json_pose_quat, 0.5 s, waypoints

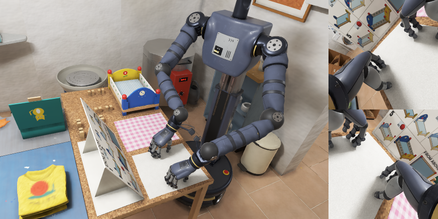R 561 34 15, 2 0 -100, 99 -12 2, 51, tips 15 5 124, 21 62 126, 4 79 126, -12 60 122, -28 90 109. L 625 185 15, 2 -1 -100, -79 61 -2, 49, tips 14 -5 124, 21 -67 125, 4 -72 126, -12 -61 122, -28 -56 110. Base. Camera 1194 518 859, -64 -51 -58, -68 73 11
{"right": {"position": [0.561, 0.034, 0.015], "rotation": [0.006, 0.748, 0.664, 0.007], "gripper": 0.051, "thumb": [0.015, 0.005, 0.124], "index": [0.021, 0.062, 0.126], "middle": [0.004, 0.079, 0.126], "ring": [-0.012, 0.060, 0.122], "little": [-0.028, 0.090, 0.109]}, "left": {"position": [0.625, 0.185, 0.015], "rotation": [0.005, -0.442, 0.897, -0.010], "gripper": 0.049, "thumb": [0.014, -0.005, 0.124], "index": [0.021, -0.067, 0.125], "middle": [0.004, -0.072, 0.126], "ring": [-0.012, -0.061, 0.122], "little": [-0.028, -0.056, 0.110]}, "base": [0.000, 0.000, 0.000]}

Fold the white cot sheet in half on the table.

{"right": {"position": [0.560, 0.033, 0.011], "rotation": [0.008, 0.744, 0.668, 0.003], "gripper": 0.043, "thumb": [0.015, 0.006, 0.124], "index": [0.021, 0.059, 0.125], "middle": [0.004, 0.068, 0.125], "ring": [-0.012, 0.048, 0.121]}, "left": {"position": [0.624, 0.187, 0.012], "rotation": [0.004, -0.446, 0.895, -0.008], "gripper": 0.020, "thumb": [0.016, -0.029, 0.122], "index": [0.021, -0.057, 0.123], "middle": [0.004, -0.064, 0.124], "ring": [-0.012, -0.062, 0.122], "little": [-0.028, -0.064, 0.109]}}
